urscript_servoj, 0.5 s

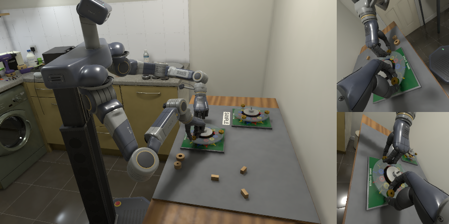R joints 46 56 -88 111 46 -68 21, 443 -57 77, 0 0 -100, 76 65 0, 18, tips 15 30 124, 24 62 126, 7 63 125, -10 41 57, -21 41 52. L joints 38 72 -87 79 104 -71 -63, 482 86 76, -1 0 -100, 12 99 0, 17, tips 15 -31 124, 24 -63 125, 6 -63 124, -10 -41 57, -21 -41 52. Torso joints 615. Base. Camera 345 -1016 707, -1 89 -45, 100 -2 -6
servoj([0.8092, 0.9761, -1.5377, 1.9398, 0.7961, -1.1924, 0.3584]) # right
rq_move(207) # right
set_thumb([0.015, 0.030, 0.124]) # right
set_index([0.024, 0.062, 0.126]) # right
set_middle([0.007, 0.063, 0.125]) # right
set_ring([-0.010, 0.041, 0.057]) # right
set_little([-0.021, 0.041, 0.052]) # right
servoj([0.6689, 1.2531, -1.5110, 1.3731, 1.8104, -1.2369, -1.0912]) # left
rq_move(210) # left
set_thumb([0.015, -0.031, 0.124]) # left
set_index([0.024, -0.063, 0.125]) # left
set_middle([0.006, -0.063, 0.124]) # left
set_ring([-0.010, -0.041, 0.057]) # left
set_little([-0.021, -0.041, 0.052]) # left
set_torso([0.615])
set_base([0.000, 0.000, 0.0000])

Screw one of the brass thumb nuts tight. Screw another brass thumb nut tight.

servoj([0.5011, 0.8471, -1.4567, 1.9604, 0.2587, -1.7374, 1.2263]) # right
rq_move(247) # right
set_thumb([0.017, 0.043, 0.120]) # right
set_index([0.023, 0.056, 0.124]) # right
set_middle([0.006, 0.057, 0.122]) # right
set_ring([-0.010, 0.043, 0.056]) # right
set_little([-0.021, 0.041, 0.051]) # right
servoj([0.3947, 1.3271, -1.5019, 1.0174, 1.9592, -1.6441, -1.7765]) # left
rq_move(250) # left
set_thumb([0.016, -0.048, 0.118]) # left
set_index([0.022, -0.054, 0.122]) # left
set_middle([0.005, -0.055, 0.121]) # left
set_ring([-0.010, -0.042, 0.056]) # left
set_little([-0.021, -0.041, 0.051]) # left
set_base([0.000, 0.000, -0.0002])
